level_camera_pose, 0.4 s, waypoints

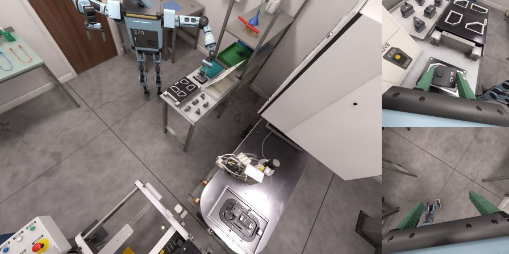R -711 1022 1365, 1 96 -28, -100 0 -4, 110. L 305 1246 1324, -36 72 -59, -85 1 53, 51. Base. Camera 1337, 12 88 46, 99 -14 0
R322756591501596472400500496110 L576811581464572441415501553051 B500500500

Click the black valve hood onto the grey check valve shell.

L574815579452572449427500568041
